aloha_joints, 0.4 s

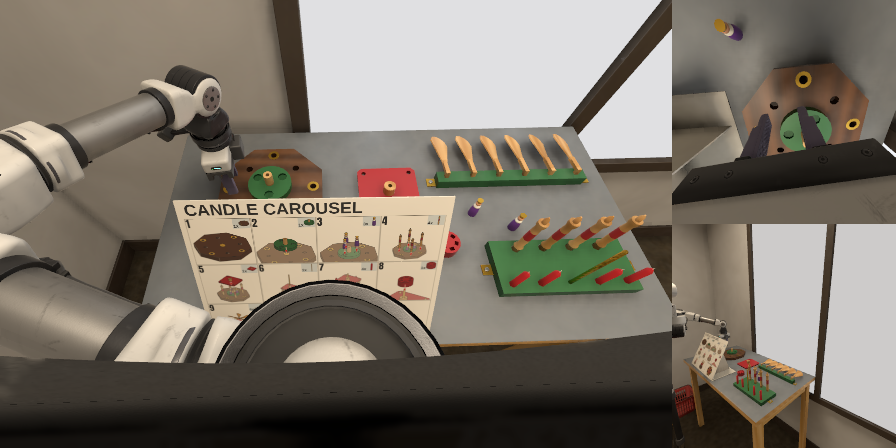R joints -77 102 105 108 84 73 -126, 674 208 105, 0 1 -100, 99 13 0, 38. Torso joints 667. Base. Head -2 60. Camera 236 -2 662, 50 -2 -87, -3 -100 0
[-1.343, 1.773, 1.826, 1.879, 1.459, 1.275, -2.199, 0.34, 0.667, 0.000, 0.000, 0.000, -0.033, 1.047]

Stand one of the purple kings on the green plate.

[-1.554, 1.761, 1.849, 1.864, 1.474, 1.254, -2.040, 0.39, 0.666, 0.000, 0.000, 0.000, -0.033, 1.047]
